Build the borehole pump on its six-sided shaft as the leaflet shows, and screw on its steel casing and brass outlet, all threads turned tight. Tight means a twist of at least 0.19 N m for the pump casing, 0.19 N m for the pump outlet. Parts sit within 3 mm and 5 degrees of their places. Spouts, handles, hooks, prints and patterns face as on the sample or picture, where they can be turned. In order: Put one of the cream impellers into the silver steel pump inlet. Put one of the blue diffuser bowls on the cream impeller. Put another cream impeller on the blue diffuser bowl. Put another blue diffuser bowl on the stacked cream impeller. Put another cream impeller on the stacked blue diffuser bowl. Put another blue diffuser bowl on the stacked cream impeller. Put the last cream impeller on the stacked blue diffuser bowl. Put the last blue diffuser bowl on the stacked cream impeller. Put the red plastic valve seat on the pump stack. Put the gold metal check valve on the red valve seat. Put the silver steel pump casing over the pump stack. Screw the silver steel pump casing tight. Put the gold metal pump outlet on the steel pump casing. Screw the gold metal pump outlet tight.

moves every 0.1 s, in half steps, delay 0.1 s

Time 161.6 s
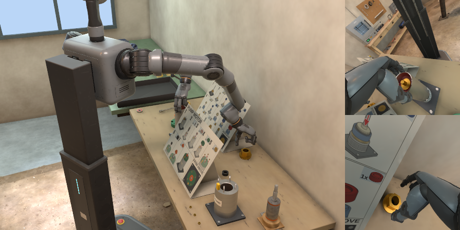C528 R596743630500600500600500497050t517501624i528591625m506544575r487540566e543623589 L510716678501600500528500596057t517490624i527417625m506416625r486457556e437642690

hold
hold
L503500500t500490499i500506499m500506499
L504498499500498500500t501500500i500500501m500501500
L504498499500492500500t500501500i500499500m500499500
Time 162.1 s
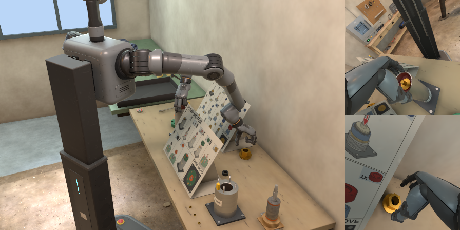C528 R596743630500600500600500497050t517501624i528591625m506544575r487540566e543623589 L510716678500600500528500596058t517490624i527416625m506415625r486457556e437642690

L504498499500482500500t500501500i500499500m500499500
L502500499500448500500t499502500i500499500m500498500
L500500500500412500500t499502500i500498500m500497500
L496500501498396501500t500507500i501494500m500493500r500501504e397520567
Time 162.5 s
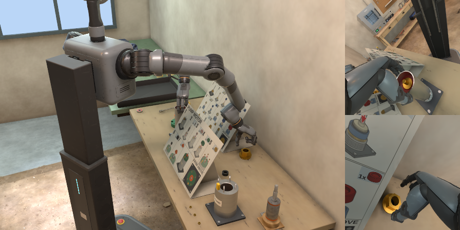C528 R597744630500600500600500497050t517501624i528591625m506544575r487540566e543623589 L511716678500600501499499600063t517493624i527414625m506414625r486457556e432643695

L496498501497394500500t500506500m500495500r500503506
L496498498499400498500t500504500r500502507
L498500494499408498500r500501505e425530515
L501502494497412500500r500500504e434550495
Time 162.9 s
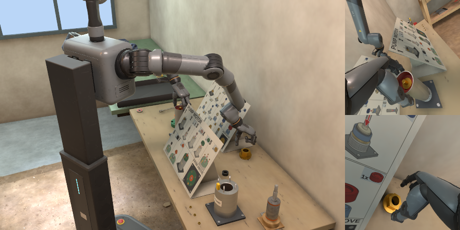C528 R596743630500600500600500497050t517501624i528591625m506544575r487540566e543623589 L510716678500600501430499571074t517499624i528408625m506408625r487460563e411647707

L500500497499410498500t500499500
L500500497499408498500r500500502
L499500498499402498500
L499500498500396500500
